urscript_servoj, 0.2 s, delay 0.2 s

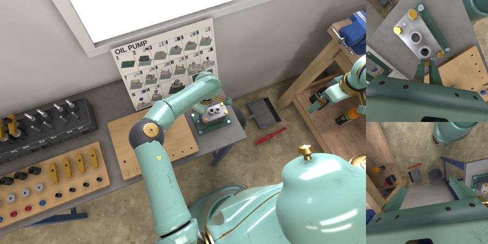R joints 59 93 -39 135 141 -120 84, 310 -381 236, 0 0 -100, 0 100 0, 110. L joints 102 4 -113 75 124 -82 130, 506 -4 90, 0 1 -100, -62 79 0, 12. Torso joints 325. Base. Camera 189 211 953, 33 -13 -94, -38 -93 0
servoj([1.0271, 1.6266, -0.6805, 2.3493, 2.4670, -2.1010, 1.4679]) # right
rq_move(0) # right
servoj([1.7740, 0.0701, -1.9737, 1.3142, 2.1609, -1.4360, 2.2766]) # left
rq_move(226) # left
set_torso([0.325])
set_base([0.000, 0.000, 0.0000])

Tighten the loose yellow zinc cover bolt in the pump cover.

servoj([1.0270, 1.6271, -0.6808, 2.3493, 2.4666, -2.1000, 1.4670]) # right
servoj([1.7440, 0.0811, -1.9252, 1.3125, 2.1333, -1.4823, 2.0320]) # left
rq_move(239) # left
set_base([0.000, 0.000, 0.0002])
